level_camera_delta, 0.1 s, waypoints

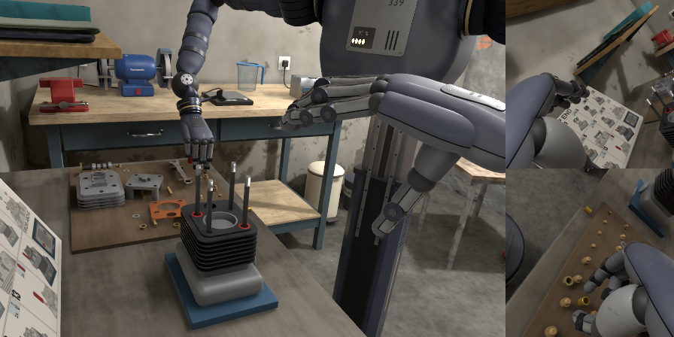R -107 377 956, 0 100 0, 46 0 -89, 12, tips 15 28 124, 15 66 125, 6 44 74, -10 40 66, -22 39 60. L 90 121 320, -51 76 39, 60 65 -47, 96, tips 15 12 123, 21 -106 124, 4 -107 125, -13 -107 121, -28 -103 103. Base. Camera 1286, 3 36 93, 100 -7 0

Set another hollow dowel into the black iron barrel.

R495518488500501500501t500500500i500500500m500501500r500500500l501500500 L500500500500500500500t500499501i500500500m500501500l500498500 B500500500
